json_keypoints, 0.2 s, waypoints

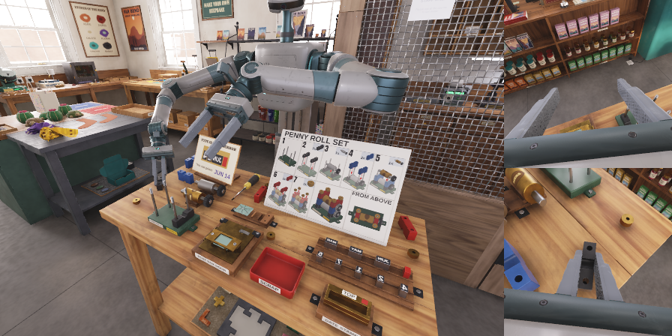R 676 -237 22, 44 54 -72, 77 -64 0, 21. L 760 170 318, 82 -8 -57, -10 -100 0, 104. Base. Camera 1098 618 538, -69 -55 -46, -62 78 -1
{"right": {"points": [622.7, -301.3, 108.5, 660.2, -223.9, 22.4, 691.9, -250.3, 22.4]}, "left": {"points": [662.3, 179.1, 386.2, 754.4, 108.2, 317.5, 766.2, 231.2, 317.6]}, "base": [0.0, 0.0, 0.000]}

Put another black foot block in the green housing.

{"right": {"points": [622.0, -301.5, 126.5, 668.8, -230.2, 41.5, 684.4, -243.2, 41.5]}, "left": {"points": [661.9, 179.3, 386.7, 754.0, 108.5, 318.0, 765.8, 231.4, 318.1]}, "base": [0.0, 0.1, 0.000]}
